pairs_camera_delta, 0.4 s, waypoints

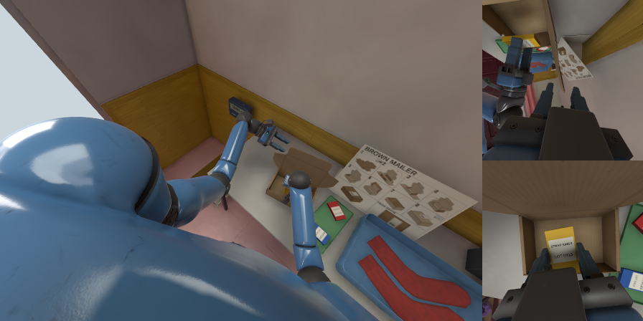R 257 127 813, 17 23 96, 91 34 -25, 53. L 204 -70 763, 85 51 16, 49 -86 15, 36. Base. Camera 856, 0 -57 -82

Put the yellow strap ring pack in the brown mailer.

R: position x=-18 y=+25 z=+72 rotation rx=-5.2 ry=+0.7 rz=+7.4 grip=-4 | L: position x=+22 y=+19 z=+3 | base forward=+0 left=+0 turn_left=+0.0
